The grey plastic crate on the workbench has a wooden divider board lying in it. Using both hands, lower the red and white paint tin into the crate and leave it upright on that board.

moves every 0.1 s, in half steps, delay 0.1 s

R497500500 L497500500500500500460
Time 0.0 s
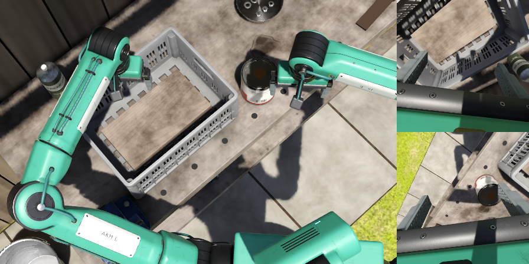C571 R540832384500600501400500507110e626791352 L433837394500600500400500506110e399790308

R497500500500502500500 L501502501500498500460
R497500503500504503500 L506502503501494499460
R496502510500508506500 L514502506501488496469
R494504514498512507500 L521502510503482494500
R494506520498516510500 L532504516503476494500
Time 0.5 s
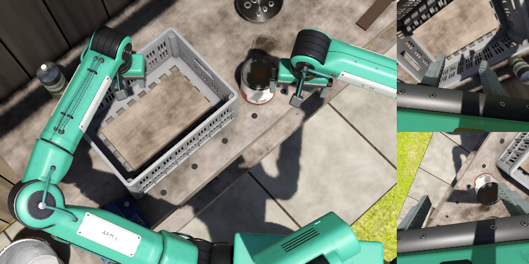C571 R540832385497600500401497512110e627792352 L436837395502600501400502500056e400789308

R493510524498520513500 L541506519503472492500
R494514525497522514500 L546508522504468490500
R494516528496522513500 L549510522504466490500
R492516530496524513500 L549510522503466489500
R492518530494524514500 L551512523503464489500
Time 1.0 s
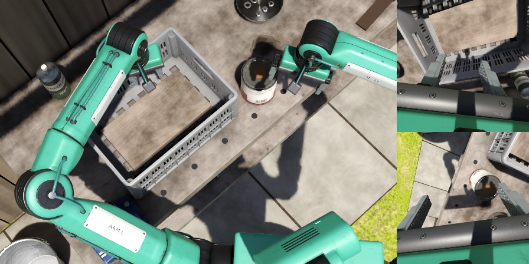C571 R539835392486599499406487531110e629796354 L448839400508600506405509472056e404785312

R492522530494522514500 L549512525503466489500
R494524531494522514500 L551512523502466487500e511502526
R495526530494524514500 L551514523502466487500e505510528
R492526530494524514500 L549516522502466487500e509506527
R492528530491522514500 L552516522500466486500e508510528
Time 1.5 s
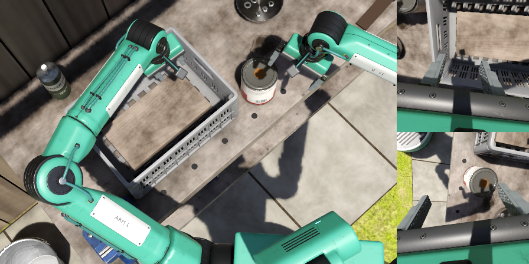C571 R538842401472596498418477552110e632802357 L462842408516598511420519443056e409783319

R494528528491522514500 L551518521500466486500e507514530
R494530528491522514500 L549518522500466486500e505518531
R494530528491522514500 L549518522499468484500e511510531
R494534528488522514500 L549520522499468484500e514510531
R494534528488522514500 L549522522497466486500e511514531
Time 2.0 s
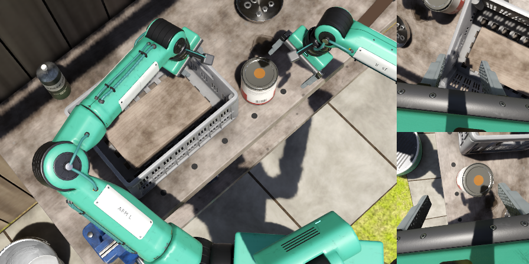C571 R536850409459591497434473570110e635810359 L477847414524596517445528421056e411786327

R494536525488520514500 L545524521496466484500e509516533
R492534527488520514500 L545522521497468483500e509516530
R493534524487520513500 L545524518497468483500e514514529
R491534522487520513500 L542526518495468483500
R491534522486520514500e508528506 L541524519495468483500e519504526
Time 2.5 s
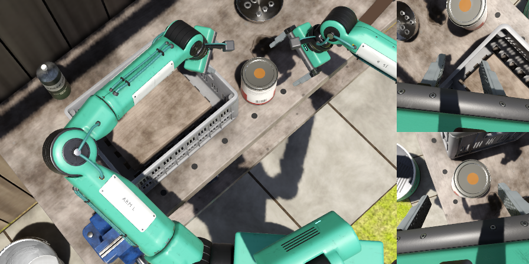C571 R535860416447584495452475584110e637819362 L490854420531592522477530407056e414790335

R493536521486520514500 L539526518495468483500e511514528
R490536518486518514500 L538528516495470483500e512516527
R490538518484518512500 L535530516493470482500e518510524
R490536515484518512500 L535530516493470482500e521502522
R488536514484518512500 L534530515493470482500e521500522
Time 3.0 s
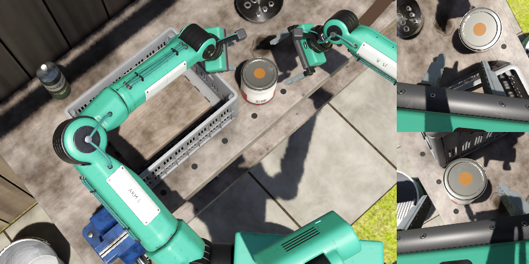C571 R533870422435576494471483594110e638828364 L501861426539588527510525404056e419793342

R490536513483518514500 L529532513493470482500
R489534511483516514500 L525534512490470481500
R489530508486514511500 L520532509492474483500
R490524504487512507500 L515524507495480486500
R491516503490508507500 L510518504495484489500
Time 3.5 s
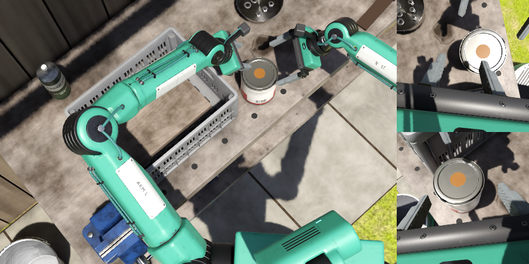C571 R531879426426567493487496599110e638838365 L509870430545584532538514409056e424794348

R493510501494506506500 L507512502496490493500
R496506499497504503500 L503506500499494496500
L499502499
hold
hold
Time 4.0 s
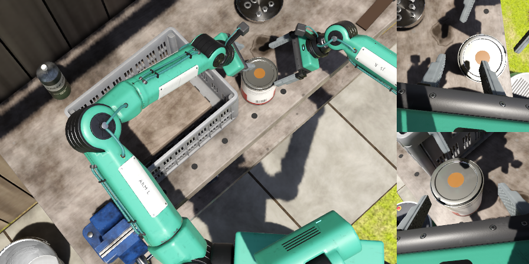C571 R530881426424564493491500600110e638842365 L511873430547582533545510411056e425794349

R497500500
hold
hold
L496498496
hold
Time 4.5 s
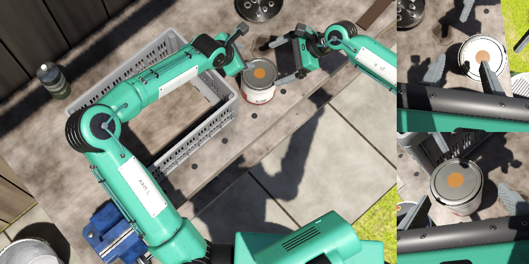C571 R530881426424564493491500600110e638842365 L510873430547582533545510411056e425794349

hold
hold
R497502491
R496508484
R492524483
R485538487
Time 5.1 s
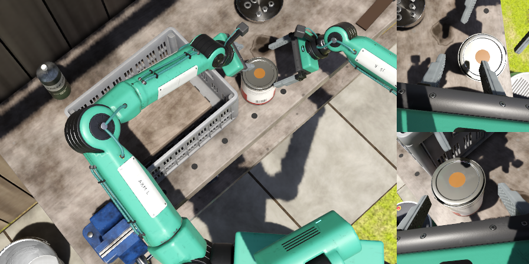C571 R530882425424564493491500600110e639842365 L510872430547582533545510411056e425794349

R478544491
R472542494
R469532494
R469522494
R472514497
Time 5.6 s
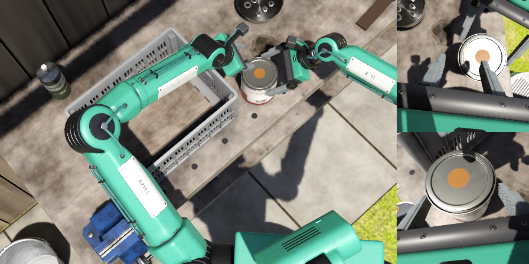C571 R524892423424564493491500600110e636847366 L510873430547582533545510411056e425794349

R473510495
R476506495
R480502497
hold
R496500499
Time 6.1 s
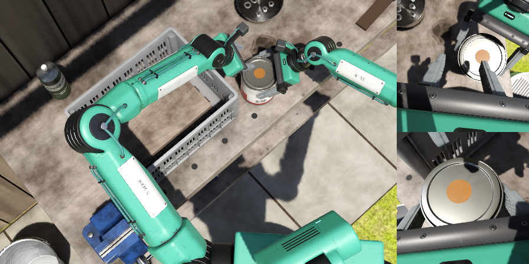C571 R518895422424564493491500600110e631849368 L510872430547582533545510411056e425794349

R499500499500500500494
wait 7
R496498499
hold
hold
hold
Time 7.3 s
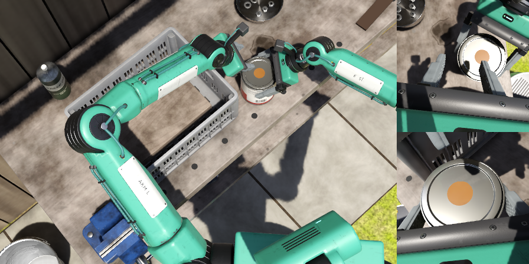C571 R517895422424564493491500600106e631849368 L510873430547582533545510411056e425794349

R500498503500498500500 L499500499
R507500510500494500500 L500504500
R515500521500490500500 L504512501
R521500530500486500500 L510522504
R528500540500482500500 L517534509
R530500546500480500500 L522544512
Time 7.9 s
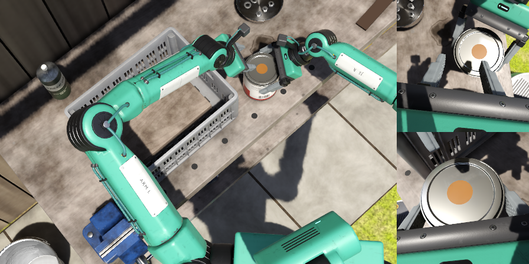C571 R520895426424564487484500599106e628851369 L512875431547582533545510411056e426795350

R529500541500482500500 L520538509e519520526
R524500533501484499500 L511524506e508520517
R514498523501488499500 Le503512509
R508498517500494500500 L500502497
R504498507500498500500
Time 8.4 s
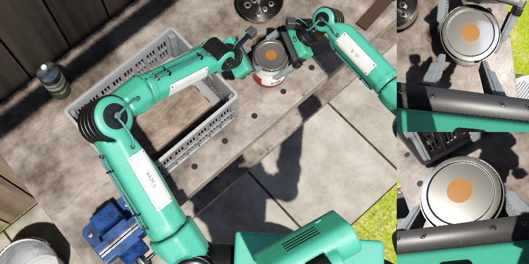C571 R528895437428564475468500595105e615854371 L516883433546582533545510411056e430799356

hold
L499498499
hold
R497498497500500500490
R497498497500500500490 L496508499
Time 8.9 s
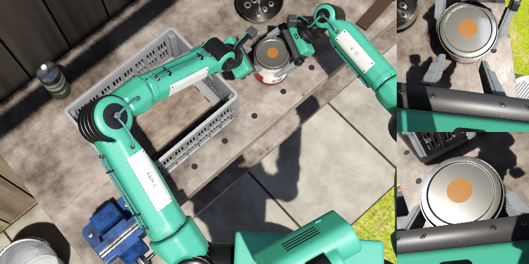C571 R528895438428564474467500594105e614854371 L516883433546582533545510411056e430799356

R497498497500500500490 L496518499499500501500
L496532499496500504500e505524517
L499542499494500508500e504538524
L503542503e504540524
L510528504499498501500e505532520
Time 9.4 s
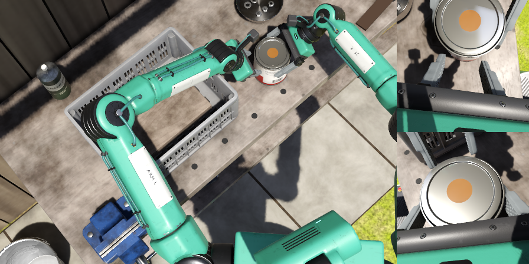C571 R528895438428564474467500594105e614854371 L516891434543585530544509411056e430804359

R496498496 L508514503e505524514
R492498494 L507504502500500500500e504514510
R487496493499498501500 L506498500e504508507
R485496490 L506496503
hold
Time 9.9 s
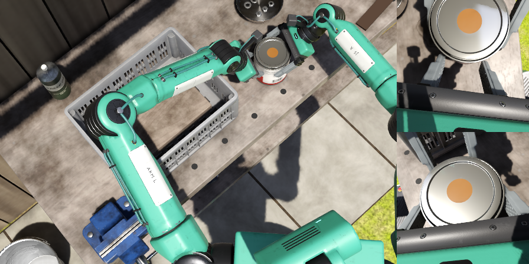C571 R528895438428564474467500594105e613854371 L518894434542586529545509411056e430810362

L506494503503500497500
hold
hold
R483488491 L506488503
R483478491 L506478503
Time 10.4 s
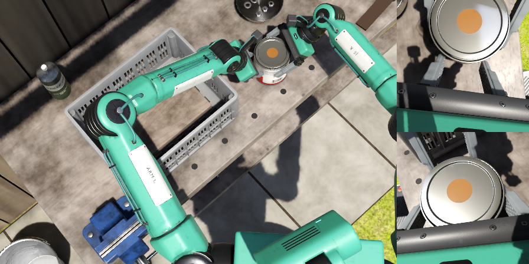C571 R528895438428564474467500594105e614854371 L518894434542586529544509411056e430810362

R483462491 L504464501
R485450490 L506452500
R485444490 L507446502
R485448490 L507448502
R483458491500498503500 L506460503
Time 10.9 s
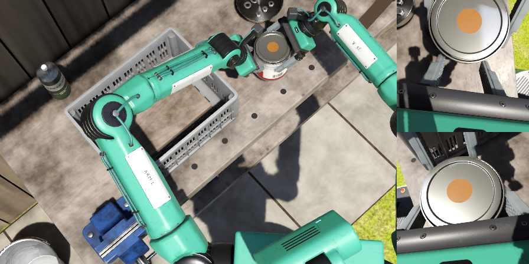C571 R528885438428564474467500594105e614849371 L518884434542586529545509411056e429806359

R483472491 L506472503
R486482491 L507484502
R486490491
hold
hold
R482486490 L507486502
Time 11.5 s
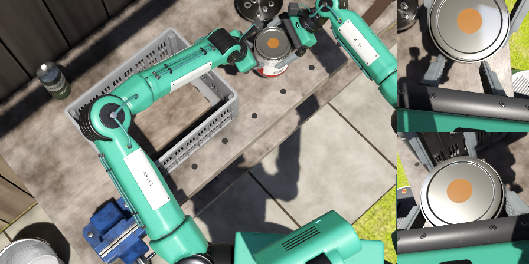C571 R528881438428564474466500594105e614846371 L518879434542586530545509411056e429804358

R480476488 L506476500
R479460487e493474501 L504460499
R478446485e494470500 L501448499503502497500
R472428485499502501500e497468497 L499430499503504497500
R468416484500504503500e496458499 L493416498503504497500
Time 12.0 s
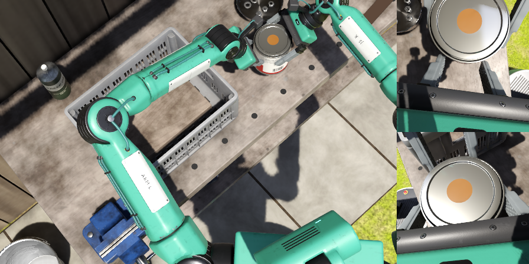C571 R527874437428564474466500594105e613842371 L517872434542586529544509411056e428802356

R457408478500506503500e496454496 L482410493503508497500
R441404471499510501500 L468406487501512496500
R424414462499512501500 L449416479501514496500
R407432453500514503500 L433434471503516497500
R396452450500514503500 L423452466503516497500e444518459
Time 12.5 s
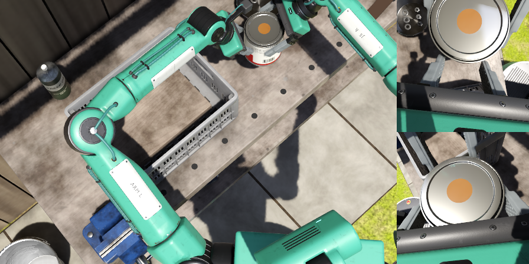C571 R518851433426565481475501597105e613829370 L507850431544586525536508407056e420798348

R389464446499514501500 L417466463503514497500e440524455
R385478444499512501500 L413478462503514497500e440528452
R385484444500510503500 L413486459503512497500e443528450
R386490443500510503500 L414492458503510497500e446532450
R386494443499510501500 L414496458501510499500e448536450
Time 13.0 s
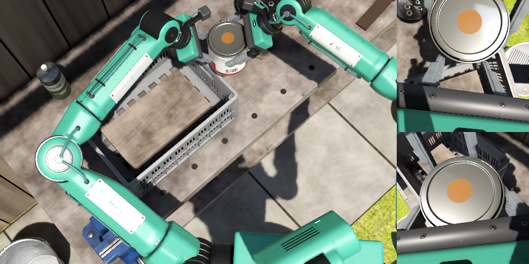C571 R493844422424565491488500599105e606821369 L482842421547586519523509403056e403805335

R385498444499508501500 L414500458500510497500
R384504443500508503500 L413506456501510496500
R384508443500508503500 L413510456503508497500
R388512444500508503500e424484485 L417514458503508497500
R389522446500506503500e418490482 L420524458501508496500
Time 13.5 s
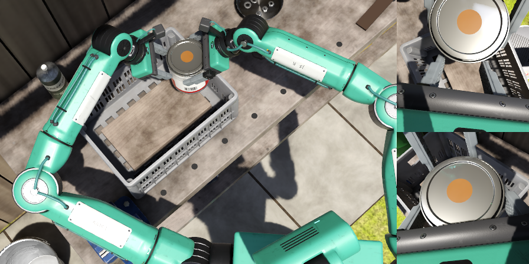C571 R467844410424565498497500600105e591816367 L456843409548587514514508401056e390815320

R395534449500506503500 L426536461501506496500
R409548458 L440548466
R427556465499502501500 L458558474503502497500
R451556475 L480558486
R466548482 L499550493
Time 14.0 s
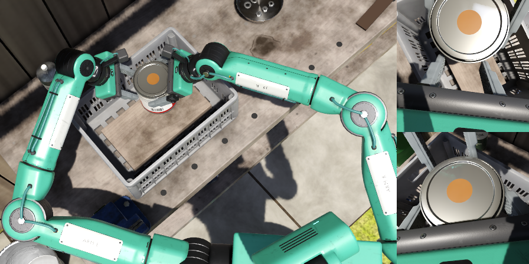C571 R446855400424565502502500600105e574817364 L434854400549587512510509401056e382829307

R478536488 L509538497
R480524488 L511526497
R483512488 L514514497
hold
hold
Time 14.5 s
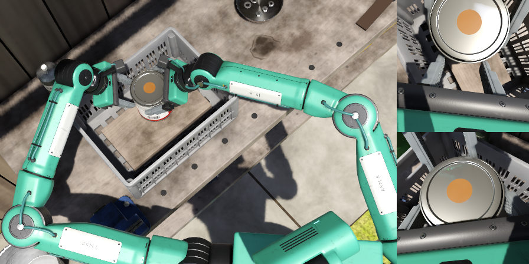C571 R444864398424565502502500600105e572821364 L432863398548587512509509401056e381833304

hold
R482506490 L513508499
R482518487 L513518496
R480534486 L511534495
R482544484 L513544493
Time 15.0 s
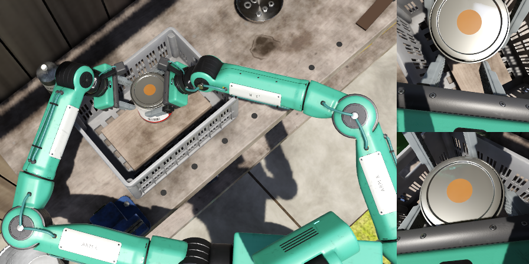C571 R443867398424565502503500600105e572822364 L432866398548587512509509401056e380834303

R483550486 L514550495500500494500
R483548488 L514550497
R483540488 L514542497
R483532488500500503500 L514534497
R483524488 L516524499
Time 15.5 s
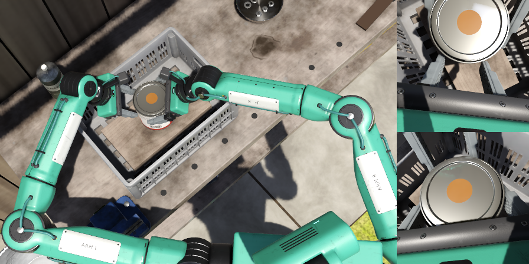C571 R443880397424565502502500600105e572828366 L431878397548587512509508401056e379837301

R485518490 L514520500
R483516491 L514518500
R483514491 L514516500
L516510502
hold
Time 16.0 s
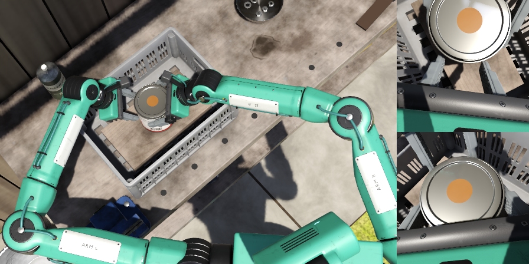C571 R443883397423564502503500600105e571831366 L431883397548587512510509401056e379838301

R483512491
hold
R485512493 L514500500501500496506
R486510494 L510500502
R492506497 L501502499
R494502500500500500500 L496500499500500497500
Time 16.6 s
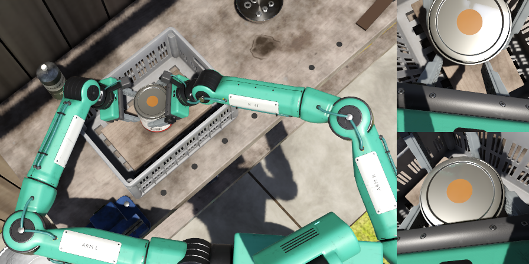C571 R443883396423564502503500600105e571831366 L432883397549586512509509401063e379838301

R496500501500500500510 L493500498
L493500498
hold
R500500500
R503498500 L499500501500500500540
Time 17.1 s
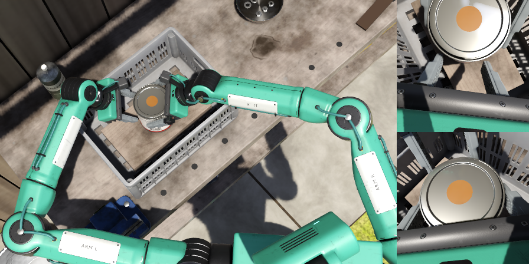C571 R442883397423564502503500600110e571831366 L431883396549586512510509401062e379839300

R511488500 L493496498501500501540
R523474500 L487490498500500500540
R530454499 L486470497500498500520
R531440498 L487448498
R530428499e531446495 L487426498
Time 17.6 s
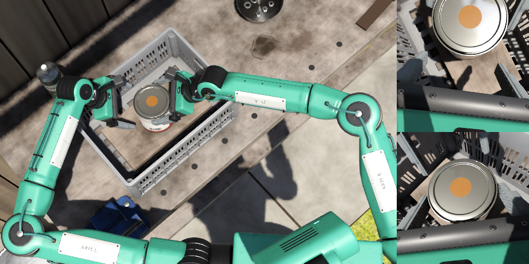C571 R447875397423564502503500600110e576826367 L428878396549586513510509401110e379839299

R524424499e526446492 L487412498
R517424497e520456492 L486408497
R513430499e514466492 L485412496
R507442499e509474492 L486426497
R504452499 L486440497
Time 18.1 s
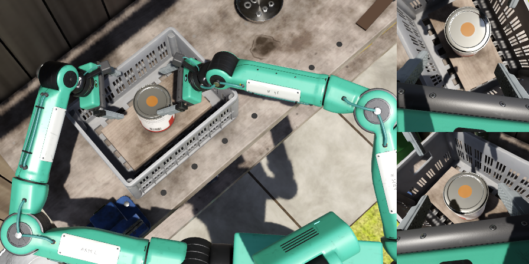C571 R453856396423564502503500600110e582814365 L425855395549586513510509401110e380834301

R501466501 L487458498
R501480501 L490474498
R500490500
hold
L500500500
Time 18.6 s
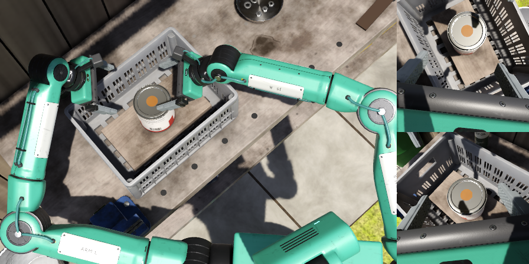C571 R454849396423564502503500600110e583810364 L422847395549586513510509401110e380831302

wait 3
R499502501 L499502501
R499504501
L499502501
hold
hold
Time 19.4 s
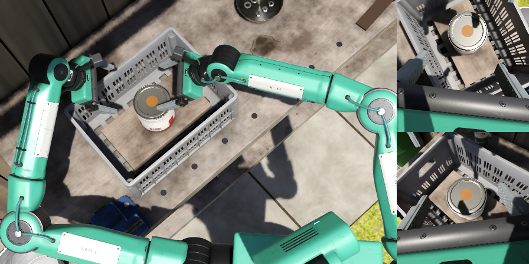C571 R454849397423564502503500600110e583810364 L422847395549586513510509401110e380831302

hold
hold
R500500500
hold
hold
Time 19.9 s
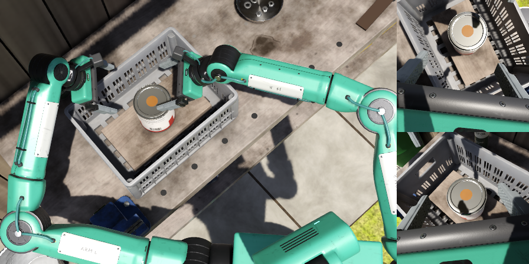C571 R454849396423564502503500600110e583810364 L422847395549586513510509401110e380831302

hold
hold
hold
hold
hold
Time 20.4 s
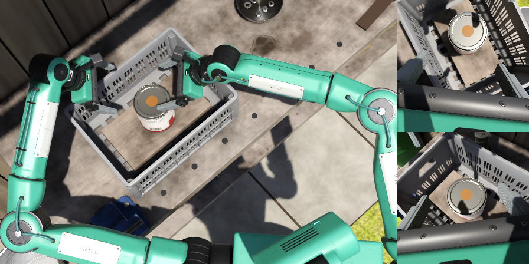C571 R454849396423564502503500600110e583810364 L422847395549586513510509401110e380831302

done
